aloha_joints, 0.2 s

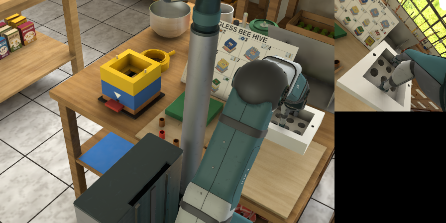R joints -90 27 102 13 -1, 42 603 219, 1 2 -100, -2 100 2, 86, tips 16 2 127, 21 106 124, 4 100 127. Torso joints 708. Base. Camera 236 -392 1053, -41 63 -66, 82 57 4
[-1.576, 0.465, 1.785, 0.226, -0.020, 0.90, 0.016, 0.002, 0.127, 0.021, 0.106, 0.124, 0.004, 0.100, 0.127, 0.708, 0.000, 0.000, 0.000]

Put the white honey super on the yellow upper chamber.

[-1.580, 0.424, 1.804, 0.247, -0.024, 1.00, 0.023, -0.045, 0.103, 0.021, 0.106, 0.124, 0.000, 0.137, 0.111, 0.708, 0.000, 0.000, -0.001]
